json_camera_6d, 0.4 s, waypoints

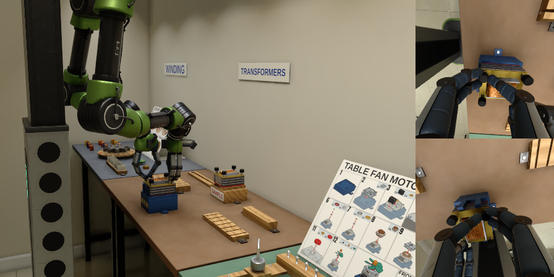R -129 135 1483, -6 99 13, 38 14 -91, 8, tips 0 -13 145, 12 11 146, -12 12 146. L -227 131 1504, -2 99 12, 91 -3 41, 8, tips 0 13 145, 12 -12 146, -12 -11 147. Base. Camera 1340, 2 -98 -17
{"right": {"position": [-0.129, 0.135, 1.483], "rotation": [0.923, 0.008, 0.385, 0.380, 0.143, -0.914], "gripper": 0.008, "thumb": [0.000, -0.013, 0.145], "index": [0.012, 0.011, 0.146], "middle": [-0.012, 0.012, 0.146]}, "left": {"position": [-0.227, 0.131, 1.504], "rotation": [-0.411, -0.119, 0.904, 0.911, -0.034, 0.410], "gripper": 0.008, "thumb": [0.000, 0.013, 0.145], "index": [0.012, -0.012, 0.146], "middle": [-0.012, -0.011, 0.147]}, "base": [0.000, 0.000, 0.000]}

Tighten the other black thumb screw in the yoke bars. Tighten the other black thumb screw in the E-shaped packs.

{"right": {"position": [-0.128, 0.134, 1.484], "rotation": [0.955, 0.121, -0.270, -0.286, 0.152, -0.946], "gripper": 0.000, "thumb": [0.000, -0.004, 0.142], "index": [0.012, 0.004, 0.144], "middle": [-0.012, 0.006, 0.144]}, "left": {"position": [-0.227, 0.130, 1.502], "rotation": [0.251, -0.111, 0.962, 0.967, 0.067, -0.244], "gripper": 0.000, "thumb": [0.000, 0.004, 0.141], "index": [0.012, -0.005, 0.144], "middle": [-0.012, -0.004, 0.144]}, "base": [0.000, 0.000, 0.000]}
